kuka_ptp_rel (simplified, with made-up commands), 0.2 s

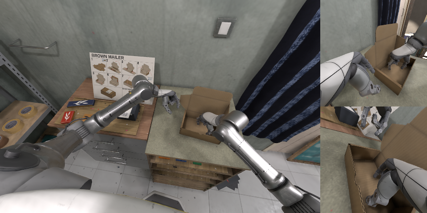R joints 21 32 -41 113 31 -66 13, 560 -117 886, 0 1 -100, 74 67 0, 40, tips 12 11 134, 16 88 135, 7 47 80, -11 43 71. L joints 27 32 -31 111 61 -66 27, 578 63 983, -28 -47 -84, -84 53 -2, 25, tips 14 -22 134, 16 -80 136, 7 -47 80, -11 -43 72. Torso joints 846. Base. Head 15 50. Camera 123 20 1541, 62 17 -77, 26 -97 0

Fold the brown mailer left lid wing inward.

R: GRIP(45.9)
R: SET_index({index_x 0.1, index_y 1.1, index_z 0.0})
L: PTP_REL {A1 -0.12, A2 -2.19, A3 2.17, A4 -3.14, A5 -1.74, A6 2.37, A7 4.44}
L: GRIP(24.8)
